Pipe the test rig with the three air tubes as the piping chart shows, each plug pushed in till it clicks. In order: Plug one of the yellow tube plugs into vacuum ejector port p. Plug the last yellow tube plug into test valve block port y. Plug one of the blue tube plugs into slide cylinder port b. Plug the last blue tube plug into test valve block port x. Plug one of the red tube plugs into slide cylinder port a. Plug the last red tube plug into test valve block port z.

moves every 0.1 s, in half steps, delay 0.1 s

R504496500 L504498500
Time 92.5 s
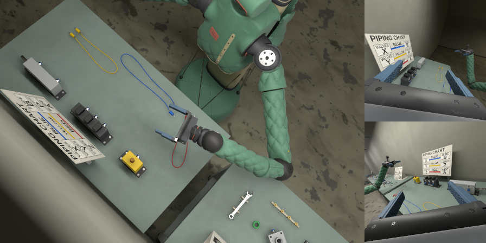C573 R435830500501507400400504499110e486937585 L518813342410507544544503590110e668883304

B500500506
B500500521
B500500538
B500500548
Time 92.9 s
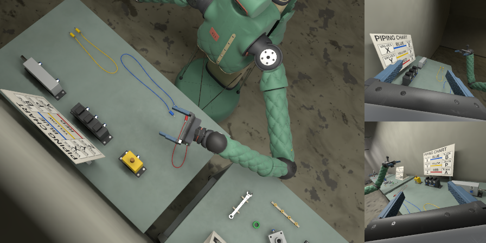C573 R434831494505507400400504495110e484937582 L523813338409507540541503591110e673883305

B500500546
B500500532
B500500516
hold
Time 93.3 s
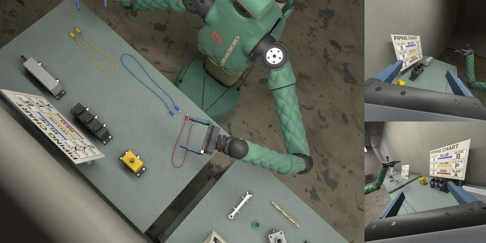C573 R436830473516507402401504485110e474937565 L541814328405507530531503595110e694883312

hold
hold
hold
hold
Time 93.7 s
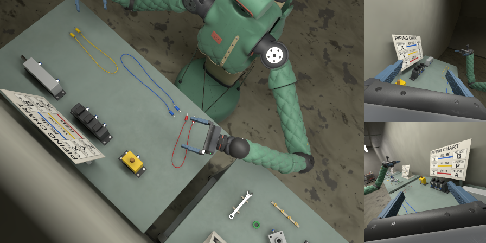C573 R435830472516507402401504484110e473937564 L541814328405507530530503595110e696883313

hold
hold
R492516499502506500460
R480536496504514500460
R472548495508528501460
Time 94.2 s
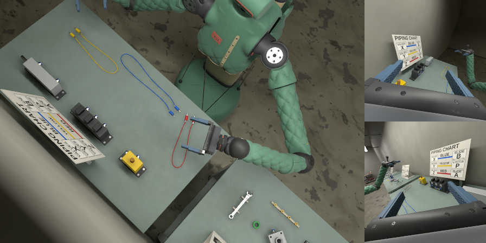C573 R435832472515508401401504486110e474937564 L541814328405507530530503595110e696883313

R468546495512540501460
R468544497516548502460
R470542499516554500467
R470540501518556498500
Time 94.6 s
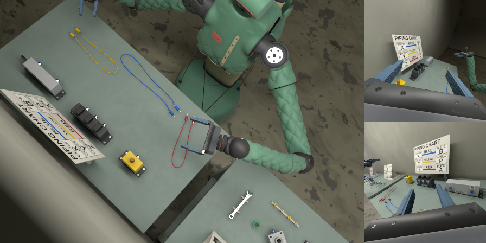C573 R428842471490515402401504511043e481940570 L541813328405507530530503595110e696883313

R472538501517556496500e513492529
R472538503517558494500e504488521
R473538505515558491500
R473538507515558489500
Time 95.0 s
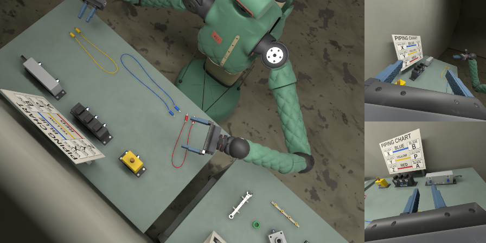C573 R421851471453527416413503550031e485939577 L541814328405507530530503595110e696883313

R475540508513556489500
R475540508513556487500
R477538508512556485500
R479536510510556485500
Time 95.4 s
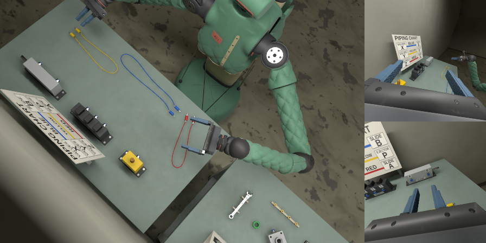C573 R414861472425541449445502583031e479933578 L541814328405507530530503595110e696882313

R481538510508558485500e441448492
R483538510508556485500e433416511
R485538511506556482500e425388525
R487538511504556482500e421362528
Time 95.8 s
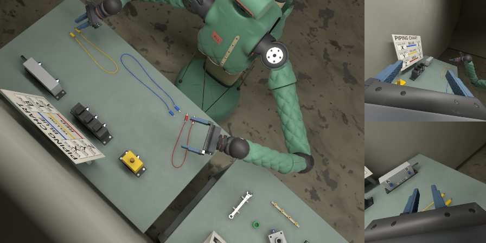C573 R410868474416550479477502597031e471924578 L541814328405507530530503595110e696883313

R487538511502556482500e421350522
R489530509499546486500e435368509
R493524507499538488500e447380505
R498520504497530488500e453364505
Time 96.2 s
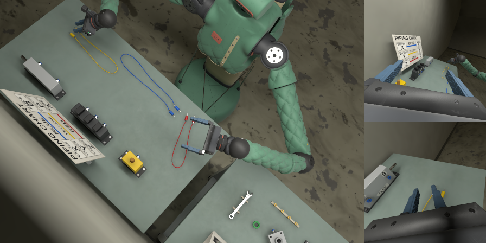C573 R407876476420560512515501599031e456896584 L541814328405507530530503595110e696882313

R497514506497526490500e461360508
R499510508499520494500e474406501
R502504504498510496500e486460495
R502502502498506496500e491482493
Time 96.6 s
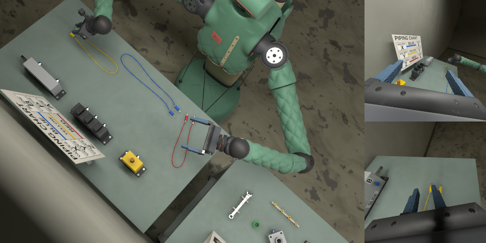C573 R406881476428564526534500594031e449870586 L541814328405507530530503595110e696883313

R502502504498506496500e493488493
R502502504498508498500e491492489
R502502502498506498500e491494487
R502502502498506498500e491496487
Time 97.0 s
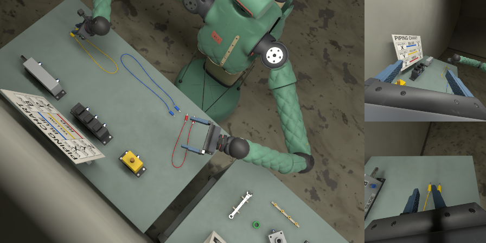C573 R406882477431566529539501592031e448863586 L541813328405507530530503595110e696882313

R502502502498506498500e491496485
R502502502500506498500e490494483
R502502502500506498500e490494483
R500502502498508500500e491498487
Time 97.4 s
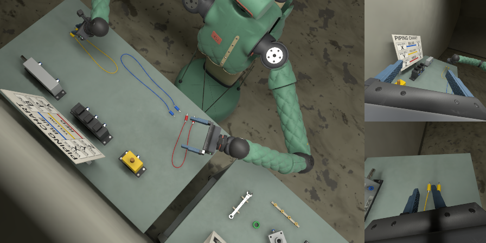C573 R405883477433567532543500590031e447858585 L541813328405507530530503595110e696882313

R502502502498508498500e491500487
R502502502498508498500e490496483
R502502500500506498500e489496487
R502500500498506498500e490492483
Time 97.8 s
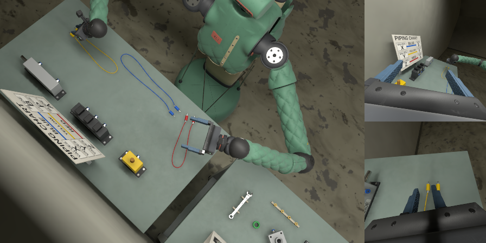C573 R405884477436569535548500588031e446855584 L541814328405507530530503595110e696882313

R502502502498508498500e489490485
R500506504498510498500
R498510504498510498500e490494483 Le492508499
R498514502498510498500e488490483
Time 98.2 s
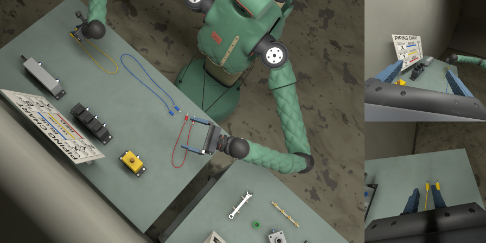C573 R405886477439570538553500585031e445852583 L541814328405507530530503595110e696882313

R498512502498512498500e488490483
R500514504498512496500e488492483
R498514504498512498500e488494483
R498512502498512498500e488494483
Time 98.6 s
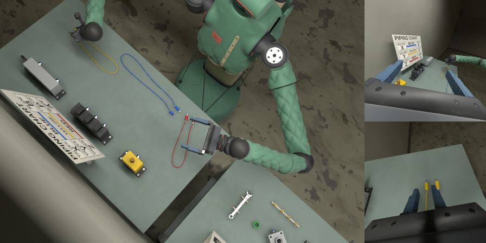C573 R404889478444571542560500580031e444850581 L541814328405507530530503595110e696883313

R496518502498510498500e488498483
R493530505498508498500e493504487
R493534507e495506491
R495526506
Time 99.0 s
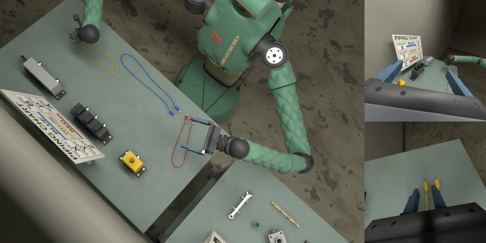C573 R402894479448573545565500576031e443849580 L541814328405507530530503595110e696883313

R498512504
hold
R502498500
hold
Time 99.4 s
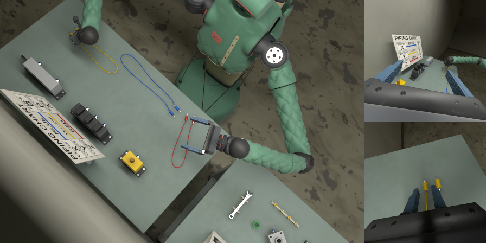C573 R401898479449573545566500575031e444849580 L541814328405507530530503595110e696883313

hold
hold
hold
R504492500
R506492501
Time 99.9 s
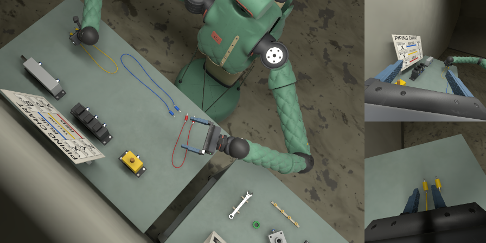C573 R401898479449573545566500575031e444849580 L541814328405507530530503595110e696883313

hold
hold
R500496500
R495496506
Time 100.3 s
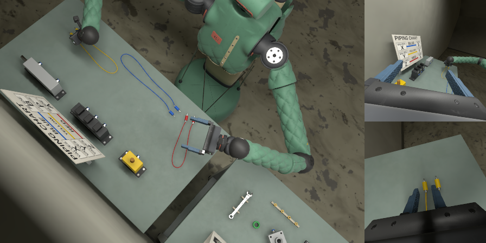C573 R401898479449573545566500575031e444849580 L541814328405507530530503595110e696883313

R487496513
R478496522
R471500527
R473512525
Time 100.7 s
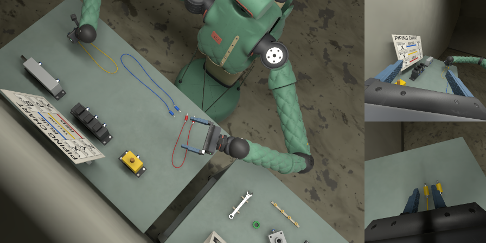C573 R397898483449573545566500575031e445849583 L541814328405507530530503595110e696883313

R480526518
R493532505
R506532497
R515520489
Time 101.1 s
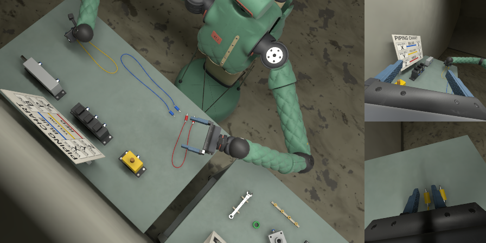C573 R394905485449573545566500575031e446850584 L541814328405507530530503595110e696883313

R520504486
R515496489
R511496493
hold
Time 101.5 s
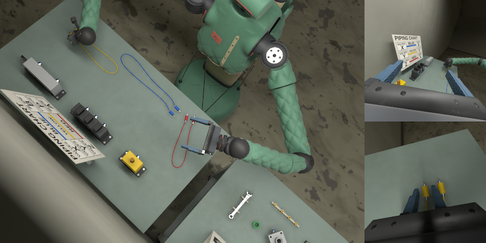C573 R396906483448573545566500575031e445850582 L541814328405507530530503595110e696883313

hold
hold
R502496500500500500469
hold
hold
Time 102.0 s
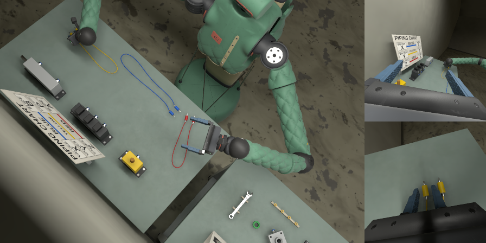C573 R397906483449573545566500575031e445850582 L541814328405507530530503595110e696883313

hold
hold
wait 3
R509474495
R516448483
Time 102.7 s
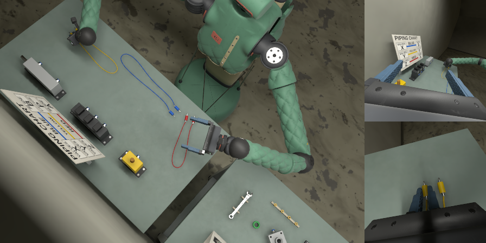C573 R397906483449573545566500575014e445850582 L541814328405507530530503595110e696883313

R528426465500498500500
R539422448500494500500
R542442444500492500500e473486451 Le492506499
R539466448500490500500e475476451 Le492508499
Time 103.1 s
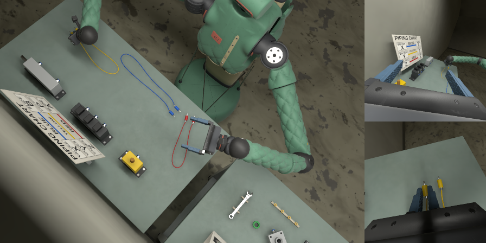C573 R403892475447573543563500577014e441849576 L541814328405507530530503595110e696883313

R537478451500490500500e477474453 Le490508499
R537482453500490500500e479478454 Le490508499
R544488440500486500500e475478445
R561492416500476500500 Le496500498
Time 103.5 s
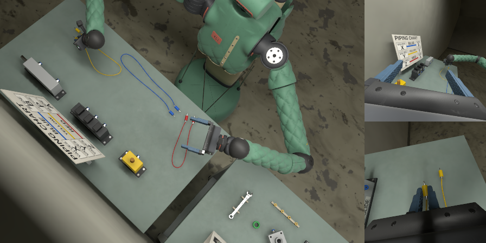C573 R409889466445573540559500581014e438845570 L541814328405507530530503595110e696883313

R577494395500468500500
R581494390500462500500
R581498390500462500500e468486402
R577496395498462500500e474482399 Le490506499
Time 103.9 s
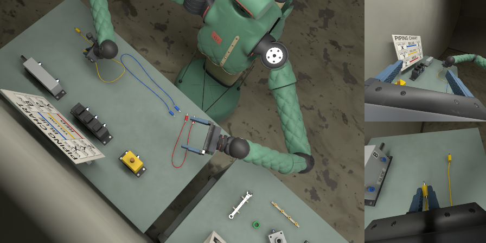C573 R425888443436573526537500593014e431841550 L541814328405507530530503595110e696882313

R577496395498464500500e478480395
R577498395500464500500
R580494389500462500500
R581496390500460500500
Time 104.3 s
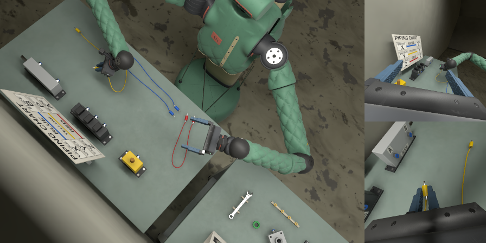C573 R438888424432573511515500599014e428838534 L541814328405507530530503595110e696883313

R581496392498460500500e493490391
R581496392498462500500e497488387
R581496392500462500500e501490388
R581500394500462498500e507494392
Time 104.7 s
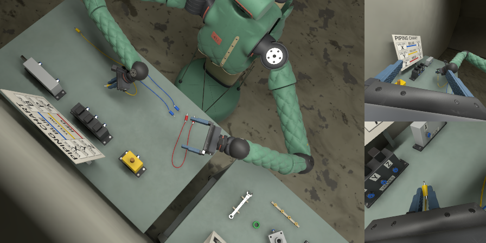C573 R455887401432573491487500599014e426835512 L541813328405507530530503595110e696882313

R581498390498460498500e511498395
R581496390498460500500e515498395
R583496392498460500500e518500397
R583496392498460500500e524498398
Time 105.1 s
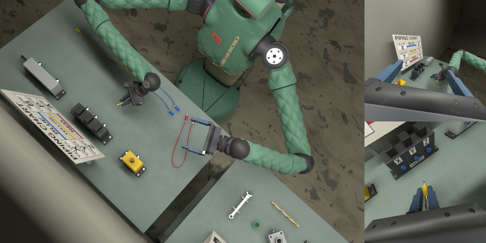C573 R474888375438573472458500591014e430833485 L541814328405507530530503595110e696882313

R583494392498462500500e526498402
R581494394498464500500e530502403
R581496394498468500500e534506401
R581498392498474500500e539508397
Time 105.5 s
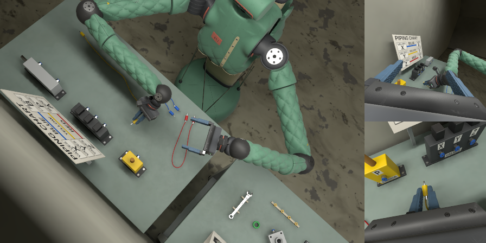C573 R492887352447573456436500577014e436832465 L542814327405507530530503595110e696882313

R571506395500480500500e545514396
R544518402500488500500e541520412
R514528419498492498500e530524439
R486532444e515532467
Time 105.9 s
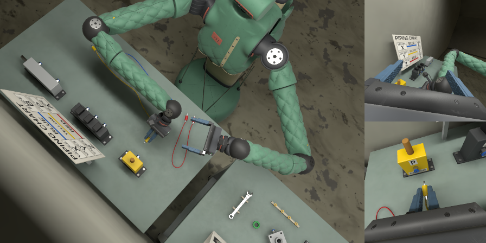C573 R504889333453573451427499569014e443833450 L542814327405507530530503595110e696882313

R473522469498500500500e503526488
R476512483
R487504491
hold
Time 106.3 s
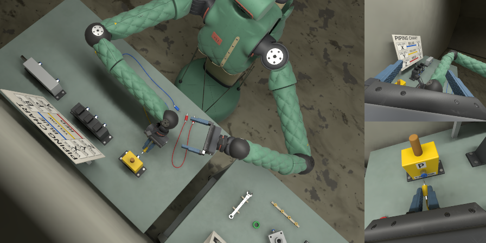C573 R501895324454573450426500568014e444837446 L541814328405507530530503595110e696882313

hold
hold
hold
hold
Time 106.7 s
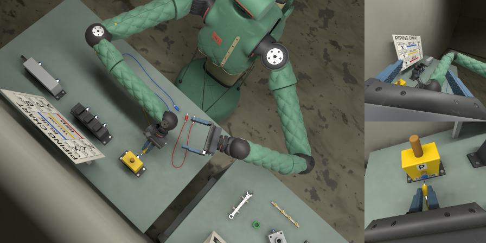C573 R500895323454573450426500568014e444837446 L542814328405507530530503595110e696882313

R500496504
R497496506
hold
hold
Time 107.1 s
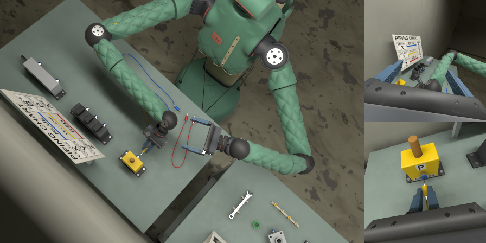C573 R500895323454573450426500568014e444837446 L542814328405507530530503595110e696882313

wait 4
R498498502
R494500499498498502500
R490500497
R490500497
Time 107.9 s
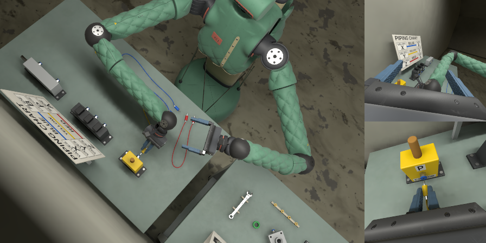C573 R499895323454572449426500567014e444837447 L542814328405507530530503595110e696882313

R492498495
R492498495
R493496493
R491496493
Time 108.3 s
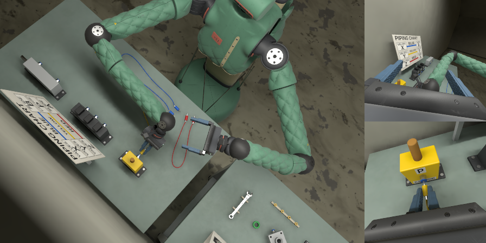C573 R498896322454572449426500567014e444838447 L542814328405507530530503595110e696882313

R489498491
R489498493
R489498493
R489498491
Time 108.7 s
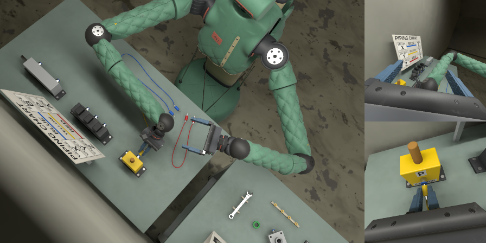C573 R496896320454572449426500567014e444838447 L542814328405507530530503595110e696882313

R487498489
R485498488
R489498491
R500498502
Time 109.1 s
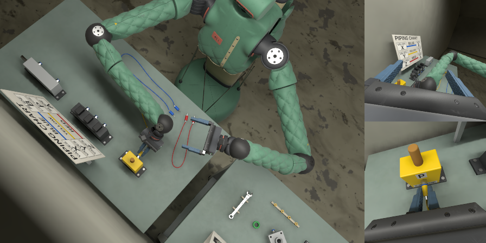C573 R496896319454573449426500567014e444838446 L542814328405507530530503595110e696882313

hold
hold
hold
R500498502500500500500
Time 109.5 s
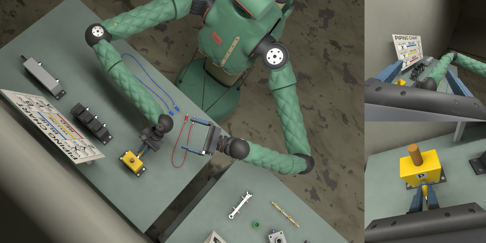C573 R496896319453572449426500567014e444838446 L541814327405507530530503595110e696882313

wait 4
R502498502
hold
hold
R500498502
R498498498
R494498495
R493498493498500500500
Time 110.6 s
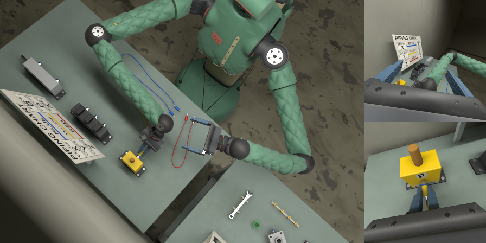C573 R496896319453572449426499567014e444838446 L542814328405507530530503595110e696882313

R491498491
R489498491
R487498489
R485498486
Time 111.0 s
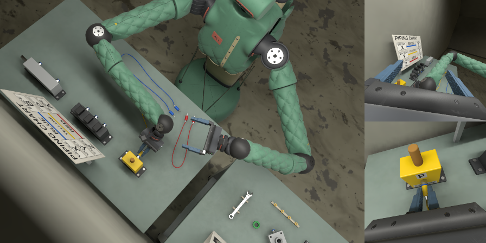C573 R496896319454573450426499567014e445838446 L542813328405507530530503595110e696882313

R485498486
R485498486
R485498486
R500498502500500500500
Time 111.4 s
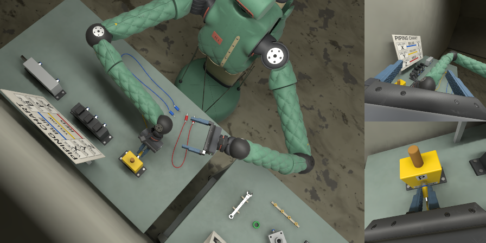C573 R495896318454573450426499567014e445839446 L542814328405507530530503595110e696882313

R500498502498500502500
hold
hold
hold
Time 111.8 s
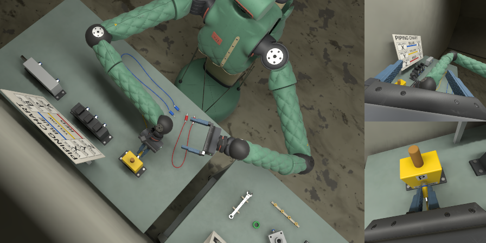C573 R495896318453573450426499567014e444838446 L541814327405507530530503595110e696882313

hold
R500498502496500500500
hold
hold
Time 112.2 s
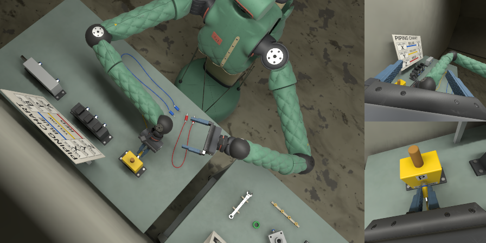C573 R495896318453572449426500567014e444839446 L542814328405507530530503595110e696882313

R500498502500500500517
hold
hold
hold
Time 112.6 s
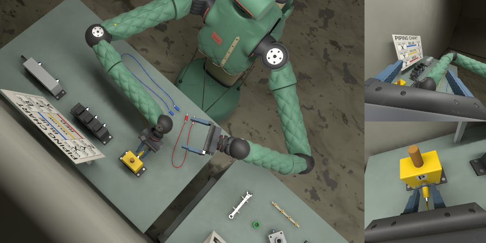C573 R495896318453572449426500567031e444839446 L542814328405507530530503595110e696882313

hold
hold
R508478517
R513460535
R501450566500504500500
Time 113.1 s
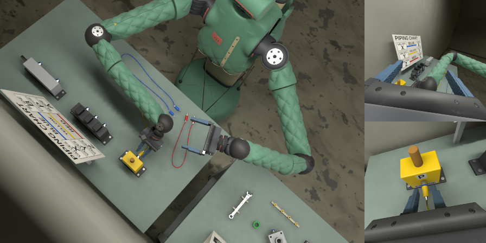C573 R496893320454572449426500567031e444839447 L541814327405507530530503595110e696882313

R483456593500510500500e474480554
R462468613500522500500e469480567
R449480624500534500500
R441492623502544500500
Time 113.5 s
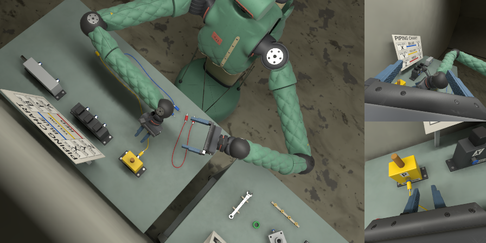C573 R491886339448572453433500574031e439833458 L542813328405507530530503595110e696882313

R440498619502550498500e478510554
R440500617502554498500e483508549
R442498617502554500500e485486551
R442500617502554500500e491448551
